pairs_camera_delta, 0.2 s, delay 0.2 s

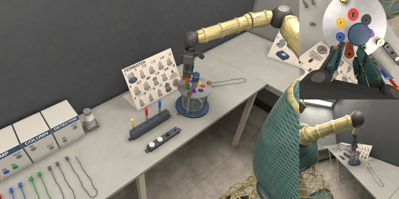R 238 -163 1412, 4 73 68, -40 63 -66, 33. Base. Camera 1112, -3 -73 -68

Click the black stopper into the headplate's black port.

position x=-13 y=-19 z=-54 rotation rx=+0.0 ry=+0.4 rz=+0.6 grip=+3 | base forward=+0 left=+0 turn_left=+0.0
